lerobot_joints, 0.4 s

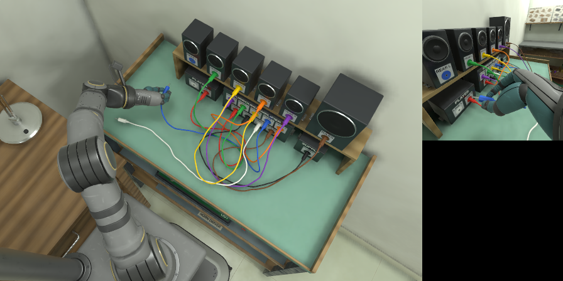R joints -59 35 -7 96 120 -70 5, 474 259 162, 72 7 -69, 13 -99 4, 2, tips 13 28 104, 13 49 105, 5 38 55. Torso joints 590. Base. Camera 111 -148 1062, 32 21 -92, 56 -83 0
{"j1.pos": -58.9, "j2.pos": 34.8, "j3.pos": -6.7, "j4.pos": 96.4, "j5.pos": 120.1, "j6.pos": -69.7, "j7.pos": 4.8, "grip.pos": 3, "thumb_x.pos": 13.0, "thumb_y.pos": 28.2, "thumb_z.pos": 104.4, "index_x.pos": 13.3, "index_y.pos": 49.1, "index_z.pos": 105.2, "middle_x.pos": 5.5, "middle_y.pos": 37.5, "middle_z.pos": 54.5, "t1.pos": 589.6, "forward.pos": 0.0, "left.pos": 0.0, "turn_left.pos": 0.0}

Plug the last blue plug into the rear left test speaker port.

{"j1.pos": -52.2, "j2.pos": 46.3, "j3.pos": -7.4, "j4.pos": 73.1, "j5.pos": 126.0, "j6.pos": -78.7, "j7.pos": -4.7, "grip.pos": 0, "thumb_x.pos": 14.1, "thumb_y.pos": 36.2, "thumb_z.pos": 101.9, "index_x.pos": 14.3, "index_y.pos": 42.1, "index_z.pos": 102.7, "middle_x.pos": 5.4, "middle_y.pos": 37.6, "middle_z.pos": 54.3, "t1.pos": 589.6, "forward.pos": 0.1, "left.pos": 0.0, "turn_left.pos": 0.0}
